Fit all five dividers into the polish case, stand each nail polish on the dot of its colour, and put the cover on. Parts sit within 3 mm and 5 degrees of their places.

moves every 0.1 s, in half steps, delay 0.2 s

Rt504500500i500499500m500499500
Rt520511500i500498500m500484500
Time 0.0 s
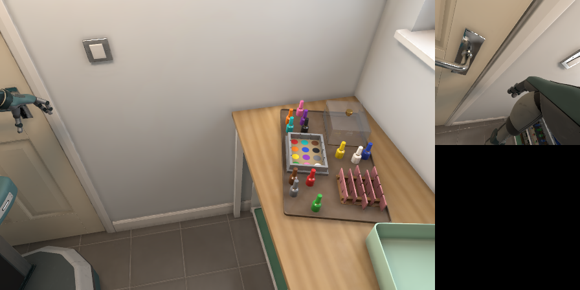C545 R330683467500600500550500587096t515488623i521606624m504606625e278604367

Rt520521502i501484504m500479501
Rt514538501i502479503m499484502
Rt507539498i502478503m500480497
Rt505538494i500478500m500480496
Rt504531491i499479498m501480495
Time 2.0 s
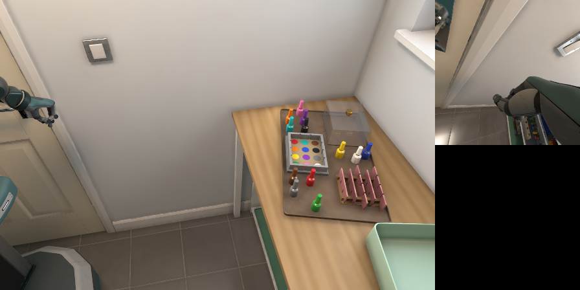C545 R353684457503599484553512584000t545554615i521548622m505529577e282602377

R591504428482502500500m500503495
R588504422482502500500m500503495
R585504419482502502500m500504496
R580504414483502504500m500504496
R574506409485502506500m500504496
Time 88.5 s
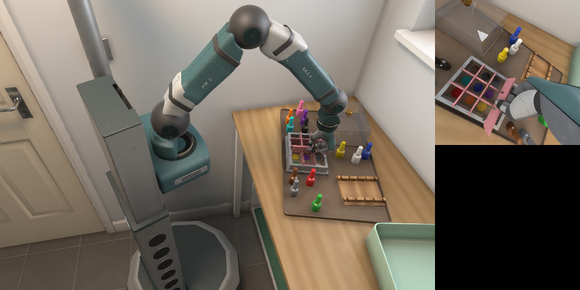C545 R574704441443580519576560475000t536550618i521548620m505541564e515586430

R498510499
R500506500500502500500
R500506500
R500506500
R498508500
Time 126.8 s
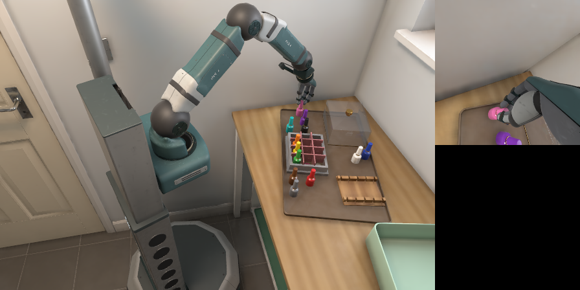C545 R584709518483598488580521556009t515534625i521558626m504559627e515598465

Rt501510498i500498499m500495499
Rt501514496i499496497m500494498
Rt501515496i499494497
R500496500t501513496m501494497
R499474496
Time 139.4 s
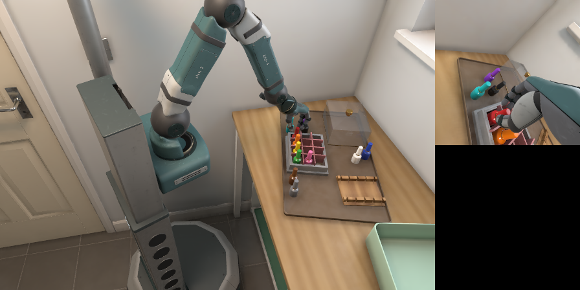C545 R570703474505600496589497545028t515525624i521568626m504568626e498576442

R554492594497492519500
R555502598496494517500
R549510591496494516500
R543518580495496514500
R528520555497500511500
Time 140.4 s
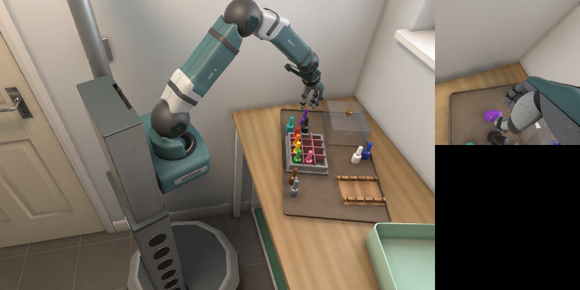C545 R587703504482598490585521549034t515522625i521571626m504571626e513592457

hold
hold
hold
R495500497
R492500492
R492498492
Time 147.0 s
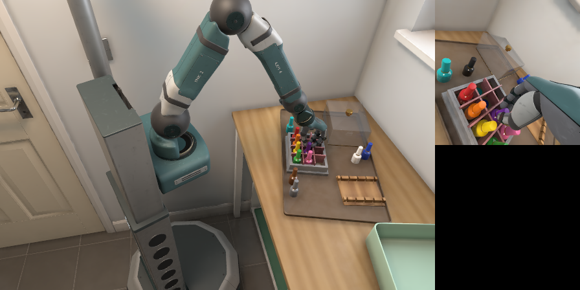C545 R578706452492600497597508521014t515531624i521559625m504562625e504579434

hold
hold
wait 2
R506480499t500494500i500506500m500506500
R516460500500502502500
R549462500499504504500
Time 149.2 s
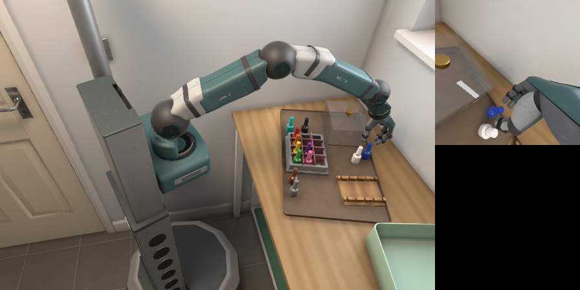C545 R634703452480598497597521513034t515522624i522572625m504571625e536612436

R500500502
hold
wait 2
R500502502
R503506505
hold
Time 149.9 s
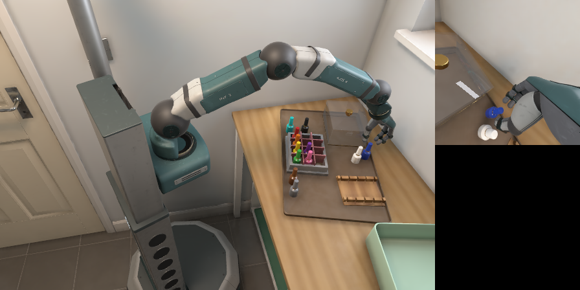C545 R634703452480598497597521513034t515522624i522572625m504571625e536612436

hold
hold
R498504500t500504500i500496500m500495500
R500512502
R500520502m500495500
R500522500t500503500i500496500m500495500
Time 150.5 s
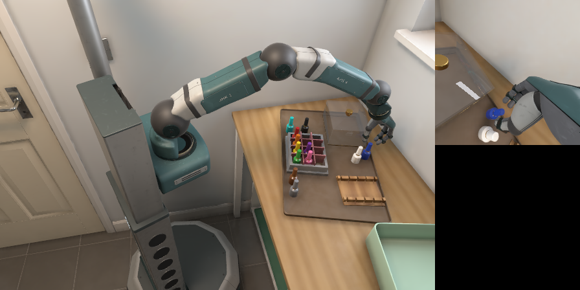C545 R634705453480598497597521513030t515524624i521570625m504569625e536613436

R500516500m500495500
R500510500t500503501i500496501m500495500
R500506500i500496501m500495500
Rt500504500i500495500m500495500
Rt500505500i500493500m500495500
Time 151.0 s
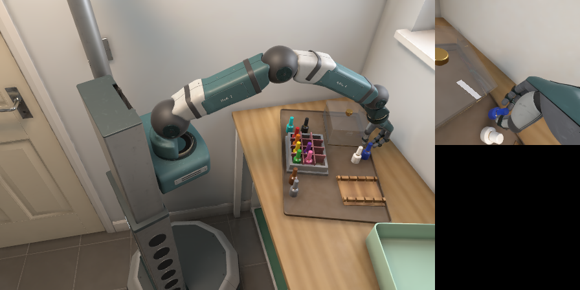C545 R634709453480598497597521513019t516528624i521564626m504561625e537615436

Rt500505500i500493500m500495500
Rt499505500i500493500m500499500
Rt499499499i500493499
Rt500506498i499496498m501496498
Rt501512496i499494497m501494497
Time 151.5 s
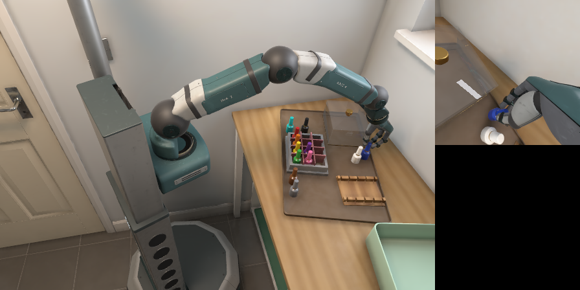C545 R634709453480598497597521513008t515533625i522555626m504557626e537615436

R500494500t501513497
R498466500
R494434501500498498500m500494498
R482408502
R468398504500498498500m500493497
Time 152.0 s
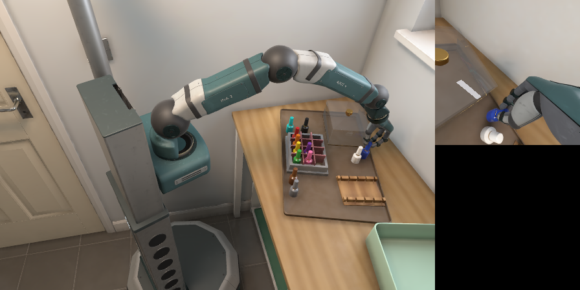C545 R634705453480598497597520513005t516535624i521553625m504557626e535611436

R448402507499496496500
R428414510499494496500t501512496i499494497m501492496
R407436515499494496500t501513495i499493497
R395460518499492496500t501514495i499493497
R389486517499492496500
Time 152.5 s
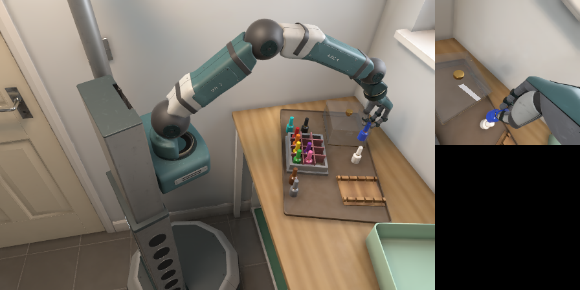C545 R621681455484599496597517517005t516535624i521553625m504557626e519589436

R386506516500490498500
R387524518500490498500
R393538518499490496500
R405550516501490496500
R423558513501492496500t500511496i500494498
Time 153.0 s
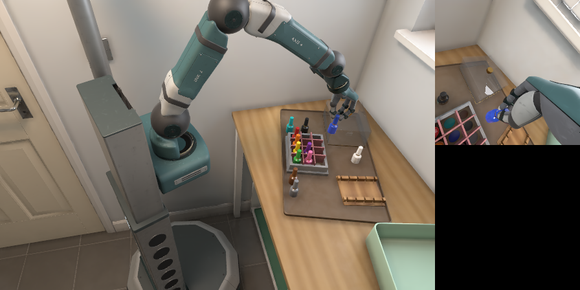C545 R593681459489599495596512525004t516536624i521553625m504557626e499575435

R451552508500494498500t500509497i500495498
R476540504i500496498
R492522502500500500500i499496499
Ri499497499
R500500502500500500500
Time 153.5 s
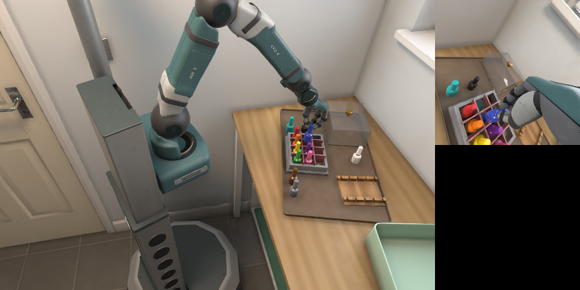C545 R578693461492599494595510530005t516535624i522553624m504557626e497575436

hold
hold
hold
R504518501
R507538502500498498500
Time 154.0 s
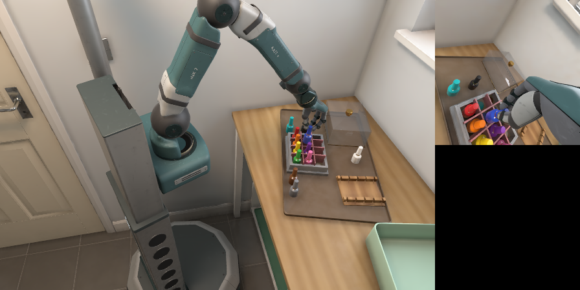C545 R578694462492600495595509530005t516535624i521553625m504557626e497575436

R505550503
R502548501
R500536500
R500522500
hold
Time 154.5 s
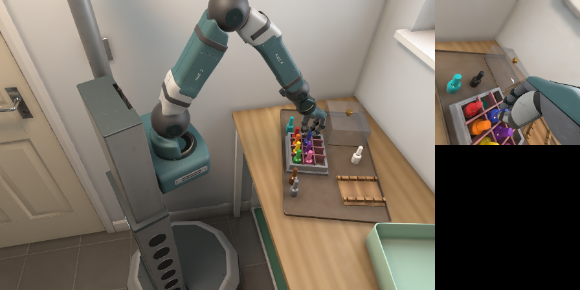C545 R579704462492600494595509531005t516535624i521553625m504557626e505579438

Rt499509498
hold
hold
Rt500505498i500498499m500496498
Rt500500499i501500500m500499500
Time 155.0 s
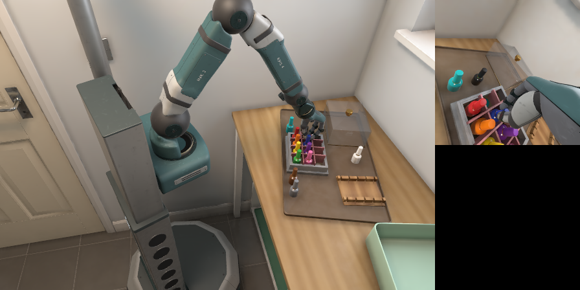C545 R579706462493600494595509531005t516535624i521553625m504557626e506580438

Rt500498500i500502500m500502500
Rt500496500i500505500m500504500
Rt500493500i500511500m500509499
Rt500493500i500511500
Rt499498500i500507500
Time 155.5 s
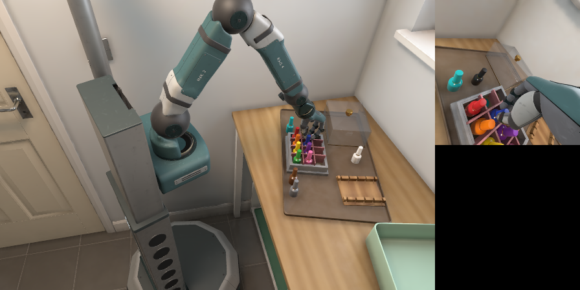C545 R579706462493600494595509531012t516531624i521557625m504560626e506580438

Rm501501500
Ri500500501
hold
hold
hold
R506480499500502502500t500494500i500506500m500506500
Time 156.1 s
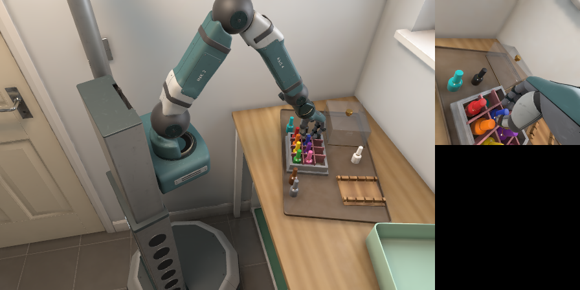C545 R579706462493600494595509531023t515528624i521565626m504566625e506580438

R519460493499504504500
R549460484500508506500
R582476475500512506500
R600490471500514506500
R603498468500514506500
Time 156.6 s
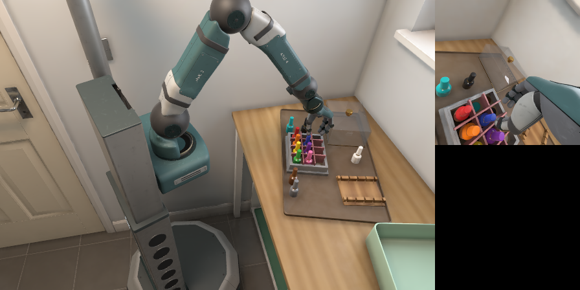C545 R589699459489599495596512526034t515522624i521571626m504572625e507581437

R603502466499512504500
R603506466501512504500
R595514468501512504500
R581518471501510504500
R557518480501506504500
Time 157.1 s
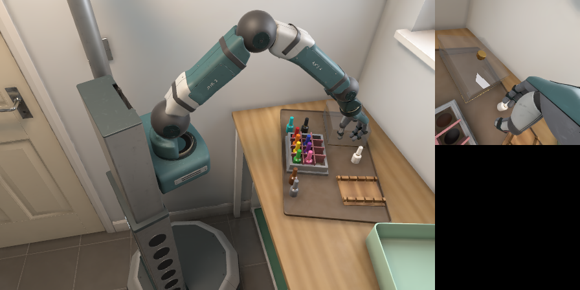C545 R615700451482598497597518514034t515522624i521571626m504572625e523594435

R533516490500504502500
R513510495
R505506497500500500500
hold
hold
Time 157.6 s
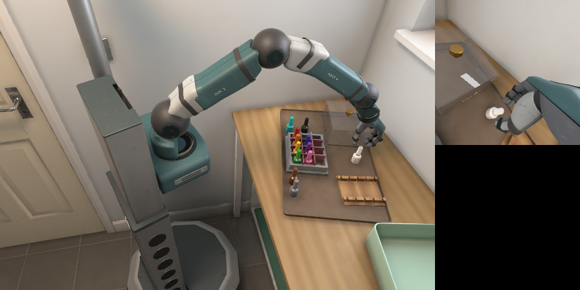C545 R623703448480598498597521511034t515522624i521571626m504572625e530602434

hold
hold
hold
R500508502t500505500i500493500m500495500
R500516502
R500524502i500493500m500495500
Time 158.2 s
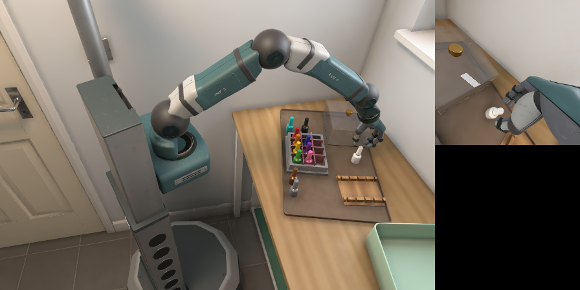C545 R624704448480598498597521511032t515523624i521570626m504571625e530603434

R500524500t500504500i500493499m500495500
R500518500i500493499m500495500
R500510500t500504500i500494500m500495500
Rt500504500i500496500m500495500
R500502500t500504500i500495500m500495500
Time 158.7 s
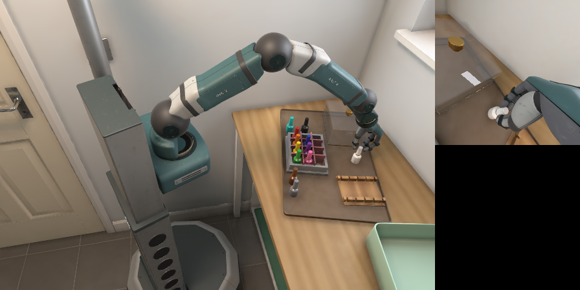C545 R624709448480598498597521511016t515530624i521559625m505562625e532605434

Rt500504500i500495500m500495500
Rt500504500i500495500m500494500
Rt500503499i499498499m500499499
Rt501509497i499496498m500498498
Rt501515495i499493496m500496497
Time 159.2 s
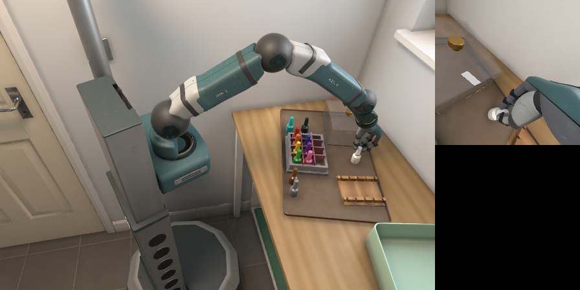C545 R624709448480598498597520511008t515532625i521553626m504557626e532605434

Rt501515495i499492496m500495497
R500496500t500509498i500495499
R494476500i500497499m500494498
R485454498500500498500
R461440491499498494500t500509497i499496498m501492497
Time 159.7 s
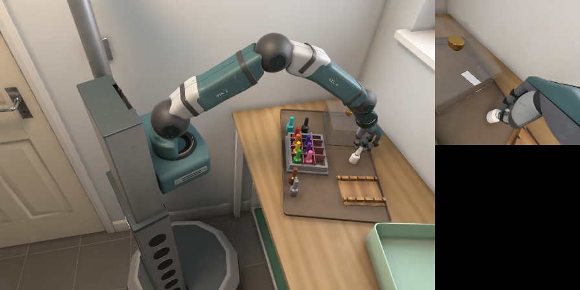C545 R623707448479598498597521511004t515536624i521551625m504559625e531604434

R437438487499498494500
R420446485499498494500
R413458483499500494500t500510497i500496499
R408470480499500496500t501512496i500495498m500491496
R408480480499500496500t501514495i500494498m500490496
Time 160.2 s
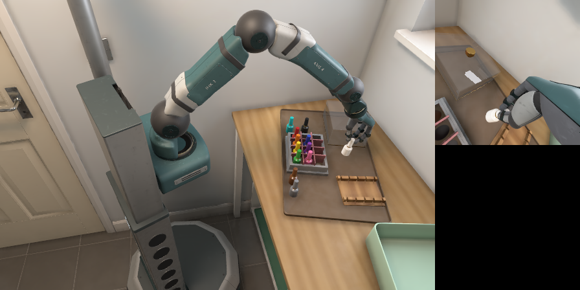C545 R607693445485599497598515512003t515536624i521550624m504558626e515586432

R413492483499500494500
R426502485499498494500
R452510491499498496500i499496499m501489495
R476516496
R493512498500500500500
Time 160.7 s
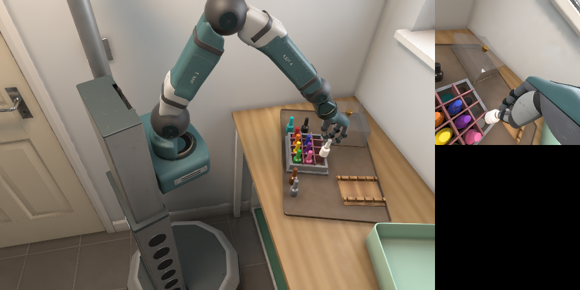C545 R587692441491600496599509513001t515537623i521548624m503559626e500576430

hold
R500500500
hold
hold
hold
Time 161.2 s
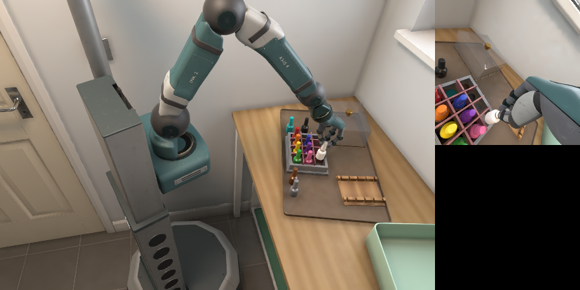C545 R587693441491600496599509513001t515537623i521548624m504558626e501576430

R498502500497496495500
R497510503496490491500t500513496i500497498m501488494
R497524503496490491500
R497540503496494493500
R498548500
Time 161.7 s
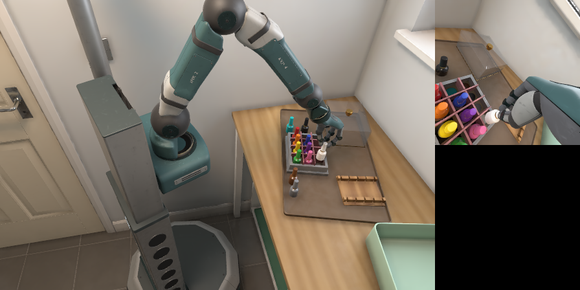C545 R586696441496600493598505518001t515537624i521548624m503558626e501576430

R500544500
R500532500500500500500
R500518500
R500508500
hold
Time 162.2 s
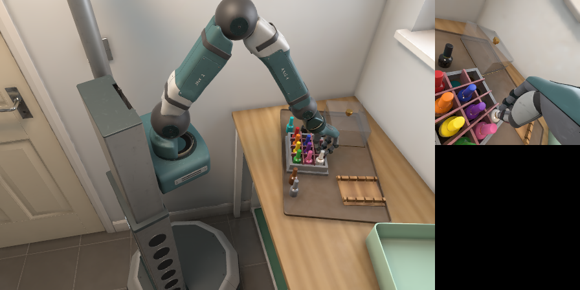C545 R586705441498600493598504519001t515537624i521549624m503558626e508580431

Rt499512495i499498499m501487493
hold
Rt499509497i500498500m501490496
Rt500503499i500499500m501497499
Rt500499500i500501500m501501500
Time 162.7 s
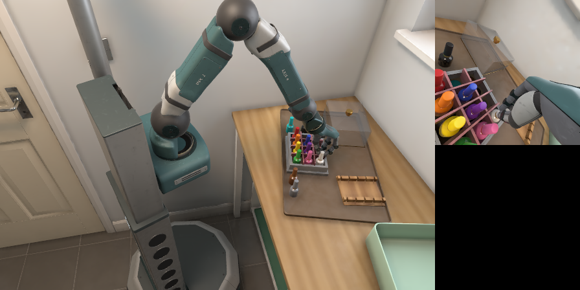C545 R586706441498600493598503519001t515537623i521549624m503558626e508581431

Rt500497500i500503500m500503500
Rt500495500i501506500m500505500
Rt500491501i501516501m500507499
Rt500494501i500514501m501505499
Rt500497500m501502499
